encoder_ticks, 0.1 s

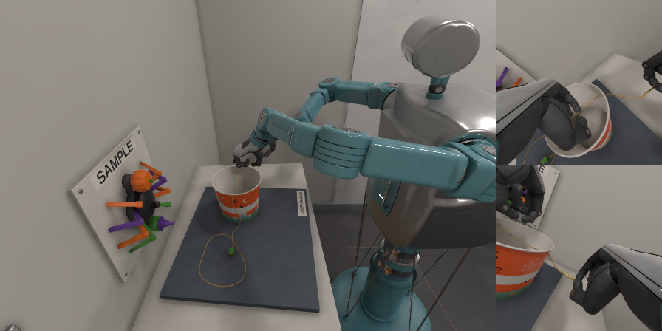R joints 89 56 -98 119 14 -51 100, 565 -172 157, 41 29 -86, 91 -4 42, 0, tips 17 39 107, 19 51 108, 7 44 67. L joints 112 12 -106 80 79 -59 76, 580 -19 200, -10 -18 -98, -100 4 9, 4, tips 17 -33 107, 18 -61 108, 6 -43 74. Torso joints 324. Base. Camera 461 717 686, 14 -83 -54, -99 -12 -7
3058,2683,932,3407,2210,1468,3190,0,17,39,107,19,51,108,7,44,67,3318,2180,845,2957,2952,1371,2915,4,17,-33,107,18,-61,108,6,-43,74,324,0,0,2048

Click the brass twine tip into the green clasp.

3084,2686,916,3530,2234,1334,3186,0,18,41,105,20,49,107,7,44,68,3354,2217,831,3092,2954,1360,3032,5,18,-33,107,18,-61,108,6,-44,74,325,0,0,2048
